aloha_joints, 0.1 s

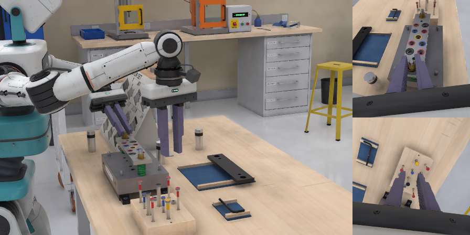R joints 102 64 -80 65 -94 110 -114, 480 -530 219, 0 0 -100, -91 -42 0, 27. L joints 68 35 -80 132 45 -52 -143, 386 -86 143, 35 -75 -57, -91 -42 0, 17. Torso joints 376. Base. Camera 320 -1742 636, 14 95 -27, 99 -15 -3
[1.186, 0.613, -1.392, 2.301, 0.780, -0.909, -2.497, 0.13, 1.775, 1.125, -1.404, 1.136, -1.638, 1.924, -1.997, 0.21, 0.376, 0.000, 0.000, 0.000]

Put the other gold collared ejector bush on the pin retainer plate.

[1.187, 0.602, -1.396, 2.289, 0.782, -0.910, -2.500, 0.00, 1.775, 1.123, -1.405, 1.132, -1.639, 1.924, -1.999, 0.21, 0.376, 0.000, 0.000, 0.000]
